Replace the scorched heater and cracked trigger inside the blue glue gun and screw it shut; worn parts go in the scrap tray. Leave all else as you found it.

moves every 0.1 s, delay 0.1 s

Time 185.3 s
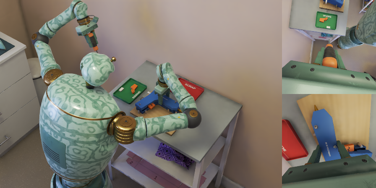C545 R534868604502600502435503424050e561830538 L439822664531591472434500425029e364815668

R499488498497501502500
hold
hold
hold
R499491499
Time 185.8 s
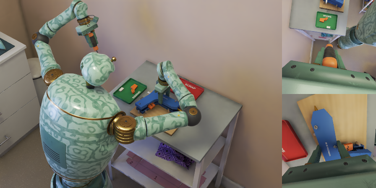C545 R534868604501600500435500424050e560829539 L439822664531591472434500425029e364815668

R499494499
R499497500
R500499500
R500500501500499500500
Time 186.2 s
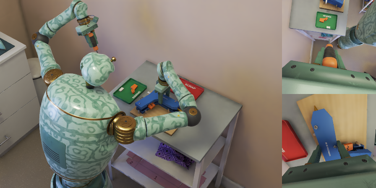C545 R534868604500600500435500424050e560829539 L439822664531591472434500425029e364815668

R501501501500498500500
R501501501500497500500
R500501501500497500500
R500502501500498500500
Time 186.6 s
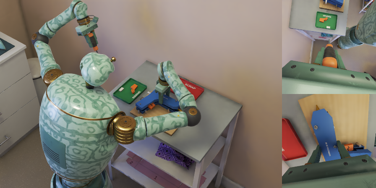C545 R534868604500600500438500421050e560829539 L439822664531591472434500425029e364815668

R500502501500498500500
R500502501500498500500
R499502501
R499502500
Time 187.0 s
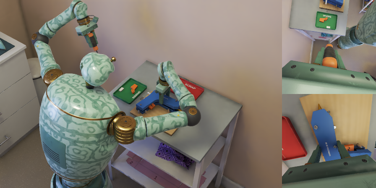C545 R534869605501600500440500420050e560830539 L439822664531591472434500425029e364815668

R499502500
R499502500
R500501500
R500500500
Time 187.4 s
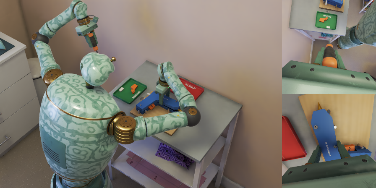C545 R534871605500600500440500420050e560830539 L439822664531591472434500425029e364815668

hold
hold
R499500500501500501500
R499502500501500502500
R500502500502501503500
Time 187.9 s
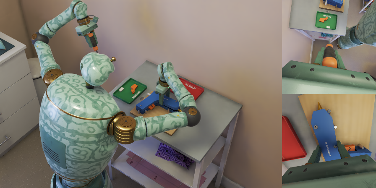C545 R534871605500600500440500420050e560831539 L439822664531591472434500425029e364815668

R500502500
R500502500502501501500
R500503500
R500503500
